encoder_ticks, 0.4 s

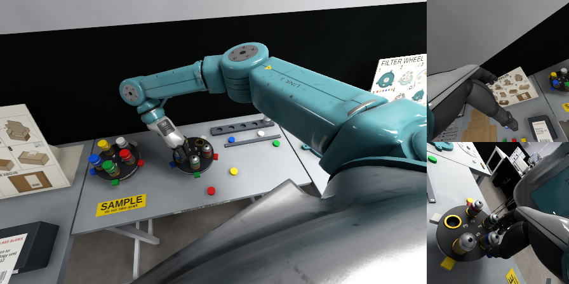R joints 86 9 -103 63 115 -101 -138, 421 -94 122, 0 1 -100, -98 -20 0, 38, tips 15 20 124, 24 74 125, 6 73 125. L joints 108 58 -49 97 80 -112 33, 446 351 529, 0 0 -100, -100 0 0, 96, tips 15 12 123, 21 -106 124, 4 -106 125. Torso joints 392. Base. Head -31 54. Camera 105 -38 589, 51 -31 -81, -52 -85 0
3027,2154,878,2766,3353,895,478,38,15,20,124,24,74,125,6,73,125,3276,2703,1488,3149,2956,774,2422,96,15,12,123,21,-106,124,4,-106,125,392,0,0,2048,1692,2660

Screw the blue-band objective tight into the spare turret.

3037,2109,844,2775,3278,852,317,25,15,25,124,24,64,126,6,65,126,3275,2703,1487,3150,2956,775,2423,96,15,12,123,21,-106,124,4,-106,125,393,0,0,2048,1694,2660
